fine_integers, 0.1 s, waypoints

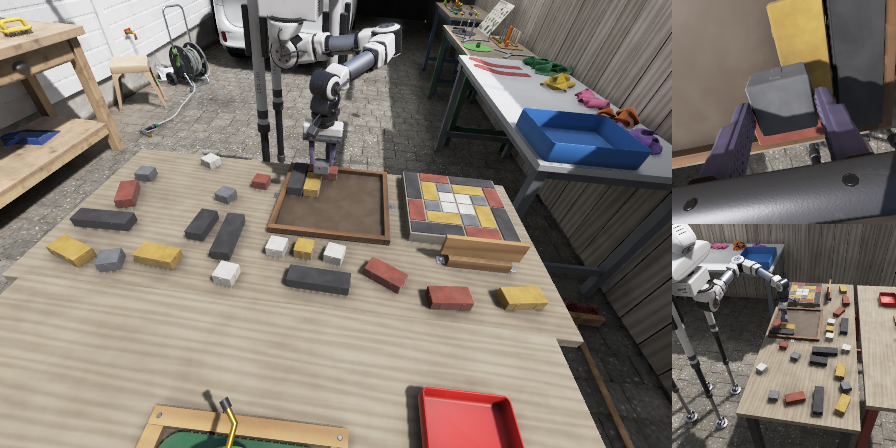R 642 179 899, 0 -1 -100, 0 -100 1, 49. Base. Camera 1476 270 1405, -74 -3 -68, -9 99 6
64238,17943,89924,31330,28,-62,4861,0,0,0

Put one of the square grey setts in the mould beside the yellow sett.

64131,20741,88470,31383,-84,-231,3883,-11,5,1
